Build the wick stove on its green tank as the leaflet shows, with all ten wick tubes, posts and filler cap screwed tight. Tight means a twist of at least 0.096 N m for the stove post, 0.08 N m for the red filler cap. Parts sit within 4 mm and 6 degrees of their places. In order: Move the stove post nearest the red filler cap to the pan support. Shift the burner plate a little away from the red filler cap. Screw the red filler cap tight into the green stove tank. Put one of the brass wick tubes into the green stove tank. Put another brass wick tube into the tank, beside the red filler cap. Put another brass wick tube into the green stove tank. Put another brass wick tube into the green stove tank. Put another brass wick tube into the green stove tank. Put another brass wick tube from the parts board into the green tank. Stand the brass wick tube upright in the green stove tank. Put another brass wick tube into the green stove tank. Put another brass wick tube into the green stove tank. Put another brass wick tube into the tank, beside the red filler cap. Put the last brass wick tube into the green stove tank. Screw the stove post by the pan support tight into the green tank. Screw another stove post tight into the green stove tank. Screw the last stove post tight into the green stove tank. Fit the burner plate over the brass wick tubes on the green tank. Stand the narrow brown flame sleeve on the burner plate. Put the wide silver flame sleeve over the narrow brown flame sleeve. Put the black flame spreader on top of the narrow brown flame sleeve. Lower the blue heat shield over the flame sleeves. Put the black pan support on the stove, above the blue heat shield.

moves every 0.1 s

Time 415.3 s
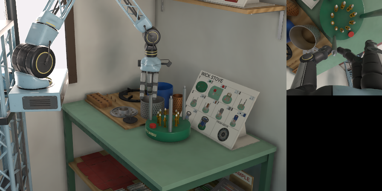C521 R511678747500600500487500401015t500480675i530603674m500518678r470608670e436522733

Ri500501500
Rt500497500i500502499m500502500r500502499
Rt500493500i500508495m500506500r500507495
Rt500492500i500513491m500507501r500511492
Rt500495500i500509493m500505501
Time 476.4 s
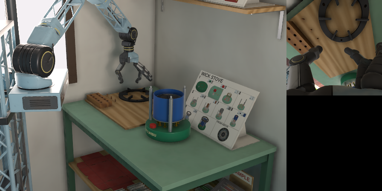C521 R480697843503600500600497502066t500451676i530623658m500541678r470622659e427552770

R479519543500499499500t500501500i500501500m500502500r500502498e489530524
R480519541500498499500t500501500e491531522
R483521536t500497500e492530519
R487522527501499500500i500501499e495527516
R492521516
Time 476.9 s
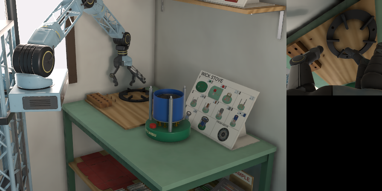C521 R471708862503600499600497504069t500453676i530624657m500545678r470624657e422569781

R497517506
R500510501
hold
hold
hold
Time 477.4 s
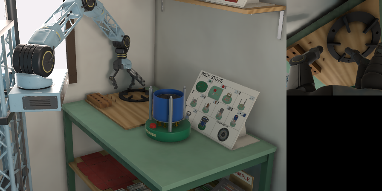C521 R471712863503600500600497504069t500452676i530625657m500545678r470624657e422572783

hold
R501507500
R501515500
R501521500
R500521500t500502500m500498500
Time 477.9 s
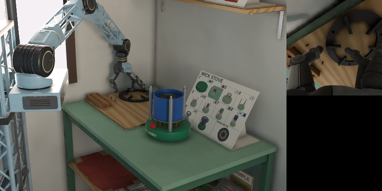C521 R471719863503600500600497504069t500452676i530625657m500545678r470624657e423576784

R500519500t500505500m500495500
R500516500t500509500m500492500
R500510499t500511500m500490500
Rt500512500m500489500
Rt500503499i500499501m500496499r500499500
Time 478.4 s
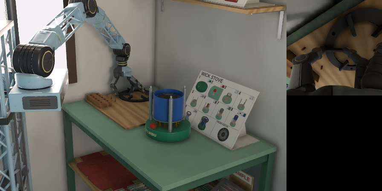C521 R471724863503600500600497504051t500461676i530625657m500536678r470624657e424581786

Rt500510498i500495504m500484496r500495504
Rt500520494i500493506m500469489r500493506
Rt500526492i500493506m500462485r500492506
Rt500526492i500492506r500492506
Rt500528492i500492506m500461485r500492506
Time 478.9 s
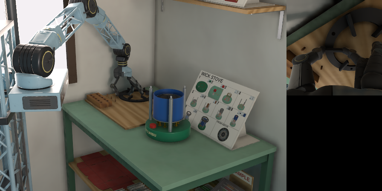C521 R471724863503600500600497504048t500462675i530615665m500533677r470614665e424581786

Ri500492506r500492505
Ri500492505r500492505
Ri500492505r500492505
R500499500i500493504r500492505
R500491500i500493504r500492504
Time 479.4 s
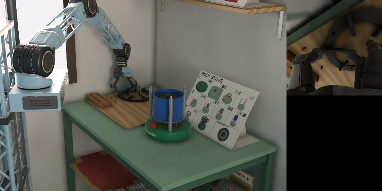C521 R471724863503600500600497504048t500462675i530604672m500534677r470602673e424581786

R501479499r500493503
R502463496
R503452491i500497501m500459483r500497502
R505447483
R507449474
